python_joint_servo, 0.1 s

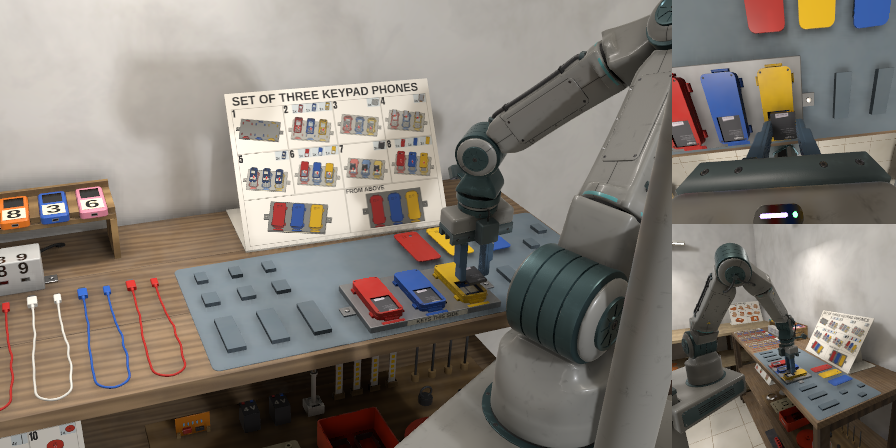R joints -82 -42 -112 132 -64 47 44, 334 -263 56, 2 -8 -100, -48 -88 6, 33. Torso joints 531. Base. Camera -242 778 716, 58 -68 -44, -76 -65 2
arm.servo_j([-1.433, -0.732, -1.952, 2.300, -1.121, 0.819, 0.767])
arm.gripper.move(0.033)
torso.move(0.531)
base.move(0.000, 0.000, 0.000)

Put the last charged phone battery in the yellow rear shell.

arm.servo_j([-1.448, -0.731, -1.965, 2.317, -1.140, 0.804, 0.797])
arm.gripper.move(0.031)
